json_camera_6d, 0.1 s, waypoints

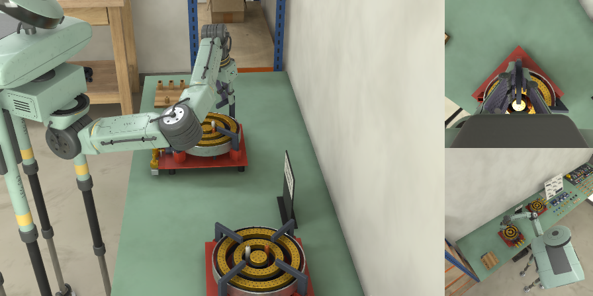R 21 -164 1761, 18 70 69, 74 36 -57, 9. Base. Camera 1005, -1 -83 -56
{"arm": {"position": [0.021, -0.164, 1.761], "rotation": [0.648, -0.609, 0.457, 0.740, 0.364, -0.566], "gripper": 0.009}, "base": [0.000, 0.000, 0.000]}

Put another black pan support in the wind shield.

{"arm": {"position": [0.020, -0.152, 1.770], "rotation": [0.638, -0.613, 0.466, 0.751, 0.359, -0.555], "gripper": 0.000}, "base": [0.000, 0.000, 0.000]}
